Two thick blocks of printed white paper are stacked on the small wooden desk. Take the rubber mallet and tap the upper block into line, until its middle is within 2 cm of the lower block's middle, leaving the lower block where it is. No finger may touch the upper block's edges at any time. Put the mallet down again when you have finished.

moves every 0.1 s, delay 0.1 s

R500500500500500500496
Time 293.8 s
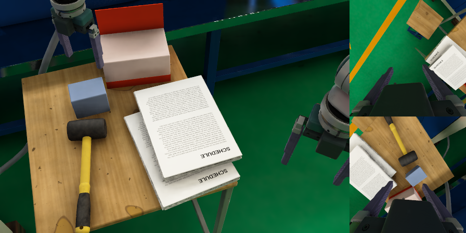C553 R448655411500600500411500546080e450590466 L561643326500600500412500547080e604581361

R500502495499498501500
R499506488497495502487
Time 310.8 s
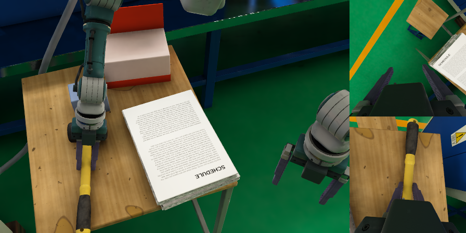C553 R443710367480593469403476491029e464618427 L561663326500600500412500547080e604601361

hold
R501497500
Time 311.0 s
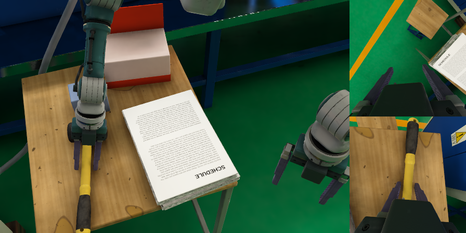C553 R443710367480593468403476491036e464618427 L561663326500600500412500547080e604601361

R501492502
R502483504500500500505
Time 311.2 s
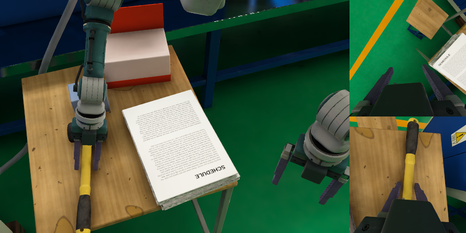C553 R443710367480593468403476491036e464618428 L561663326500600500412500547080e604601361

R502473506
R503462505500500500520e478495526
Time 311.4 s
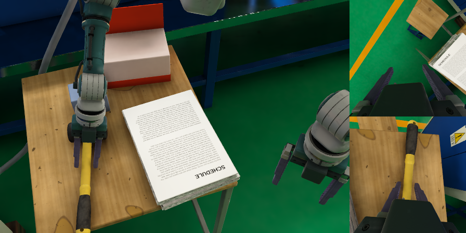C553 R444707368480593468403476491036e462618432 L561663326500600500412500547080e604601361

R502454504e476491524
R502449504500500500523e478489519
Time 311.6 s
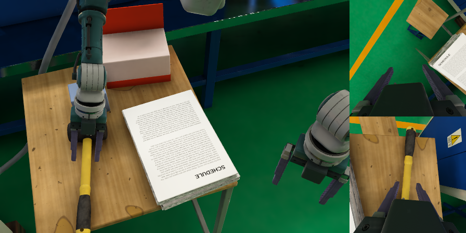C553 R444699369480593468403476491050e458618437 L561663326500600500412500547080e604601361

R502447503e480487515
R502453502500500500515
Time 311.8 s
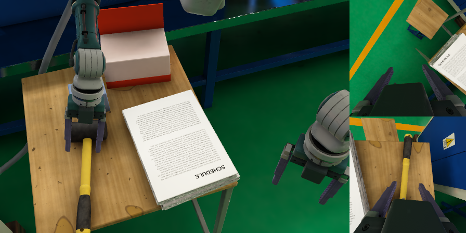C553 R445689370480593468403476491065e453615442 L561663326500600500412500547080e604601361

R501464501
R501477501
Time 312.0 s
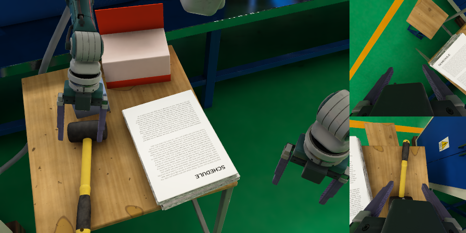C553 R445679371479592468403475491080e449613444 L561663326500600500412500547080e604601361

hold
hold
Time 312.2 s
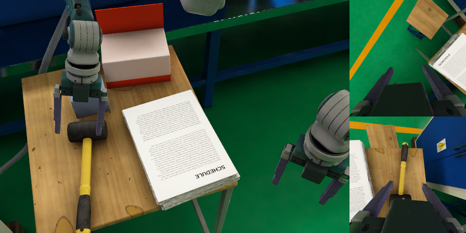C553 R446673371479592468403475491080e448612444 L561663326500600500412500547080e604601361

R500500500
hold
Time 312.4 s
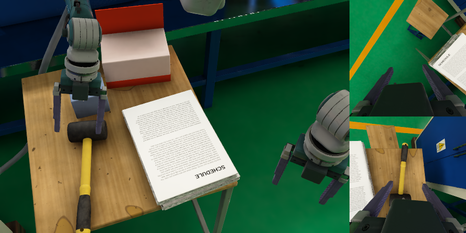C553 R446673371479593468403476491080e448611444 L561663326500600500412500547080e604601361

hold
hold
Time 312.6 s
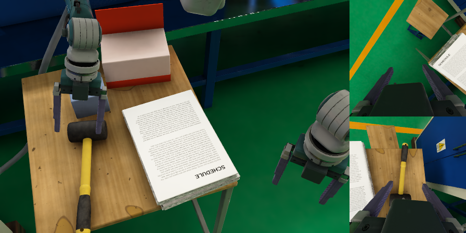C553 R446673371479593468403476491080e448611444 L561663326500600500412500547080e604601361

hold
hold
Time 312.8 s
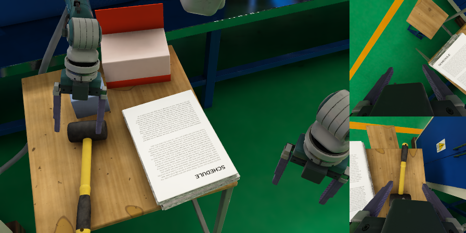C553 R446673371480593468403476491080e448611444 L561663326500600500412500547080e604601361

hold
hold
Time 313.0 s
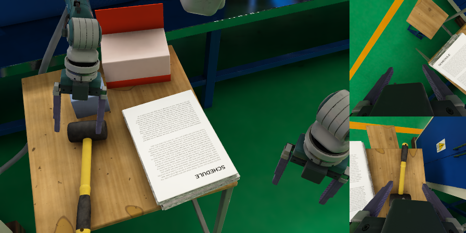C553 R446673371479593468403476491080e448611444 L561663326500600500412500547080e604601361

done
